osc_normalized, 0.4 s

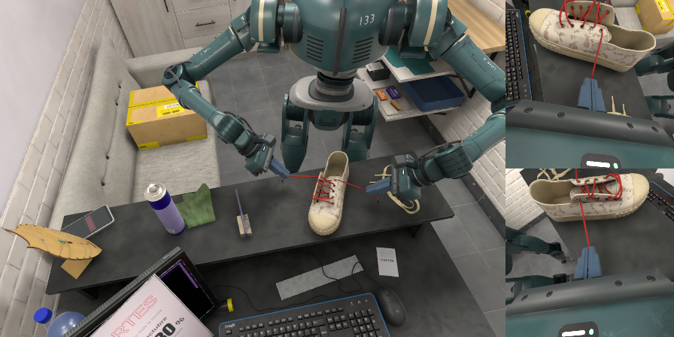R 413 -114 58, 5 68 -73, 100 -7 1, 0. L 434 127 53, -4 -67 -74, -100 6 0, 0. Base. Camera 951 -30 785, -59 -19 -79, -20 98 -9

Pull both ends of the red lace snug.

[0.002, -0.005, 0.003, 0.000, 0.000, 0.000, 1.00, 0.000, 0.000, 0.000, 0.000, 0.000, 0.000, 1.00, 0.000, 0.000, 0.000]
